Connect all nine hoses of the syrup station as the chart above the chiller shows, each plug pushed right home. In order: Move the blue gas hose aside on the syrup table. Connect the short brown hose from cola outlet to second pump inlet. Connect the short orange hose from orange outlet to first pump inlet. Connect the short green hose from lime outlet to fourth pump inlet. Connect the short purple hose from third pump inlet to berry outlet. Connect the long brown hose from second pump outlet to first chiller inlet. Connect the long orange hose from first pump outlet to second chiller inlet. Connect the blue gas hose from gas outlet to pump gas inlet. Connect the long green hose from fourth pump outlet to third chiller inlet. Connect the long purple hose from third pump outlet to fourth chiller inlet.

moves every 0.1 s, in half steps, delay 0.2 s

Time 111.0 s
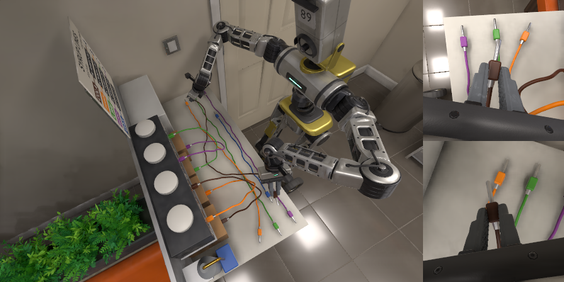C558 R447716459455586522545500589015e500649511 L538702310504586450400500493015e593636299

R502438466500470500500 L436462523500536500500
R495434462500470500500 L434464524500536500500
R487436458500470500500 L434466524500536500500
R485448457500470500500 L434470524501536502500
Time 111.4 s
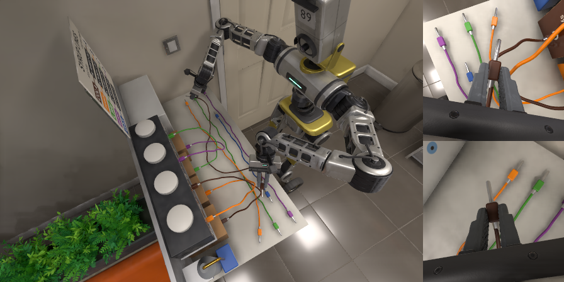C558 R449705453452587513526500596015e501647513 L526694315492586450401501517015e588633301

R485464457500470500500 L432472525501536502500e475484516
R483484457500470500500 L432476525500536500500
R483506457500470500500 L430478525500536500500
R483530457500470500500e488500483 L428484526501538502500
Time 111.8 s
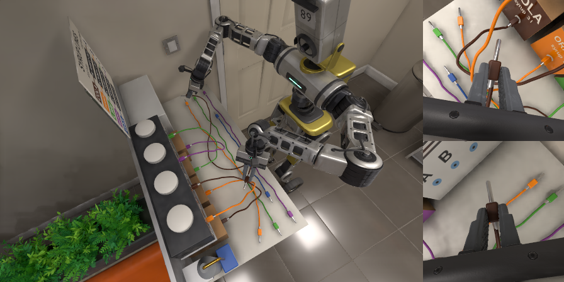C558 R446693443450587501501500600015e499643509 L510687321477586455411501546015e580629306

R485546458498470501500 L428486526501538502500
R485562458498470501500 L428488526500536500500
R486572460500470500500 L427490528500536500500
R484574461500472500500 L427492528501536502500e465502523
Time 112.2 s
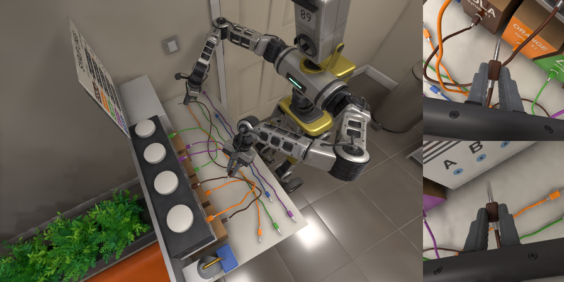C558 R442701434451587489478500598015e496644505 L495683327466586463427501569015e573630309

R482570462500474500500 L426492526501536502500
R475556466500482500500 L425498516499532502500
R467542472500488500500 L426506505500524500500
R464526477 L439512493500514500500
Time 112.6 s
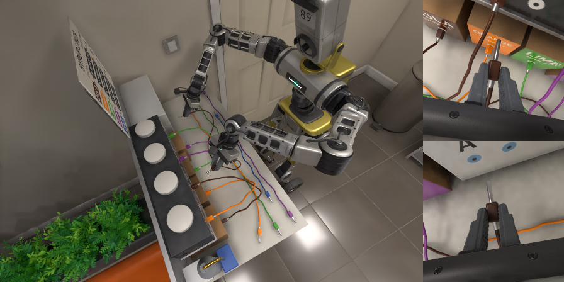C558 R438716425454587480459499591015e492649498 L479681333457586473448501585015e565632315

R468516483 L456512486
R482506489 L477508486
L492502494
L500500500
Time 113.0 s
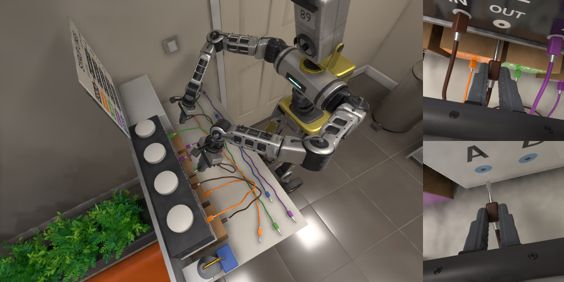C558 R432721421455587479456499590015e490651493 L467684331455586477456501590015e560635318

R501500502
hold
L499500498
R495500497 L494500495
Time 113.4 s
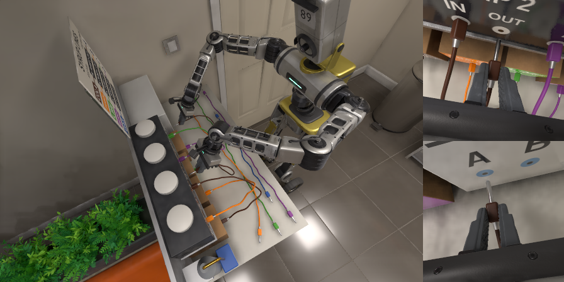C558 R431721420455587478456499590015e489651492 L466684331454586477456501590015e559636319

R489500493498500499500 L488500493502500499500
R484500490 L483500491
R482500489 L480500489
R480500489 L481500491
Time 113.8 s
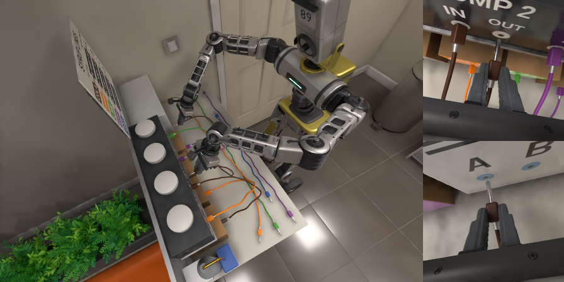C558 R429722419456587478456501590015e489652490 L464684329455586478456500590015e558636320

R478500490501500502500 L479502487499498502500
R481500491499502502500 L482502489
R481502491499502504500 L482502489499500502500
R481502491 L479502487
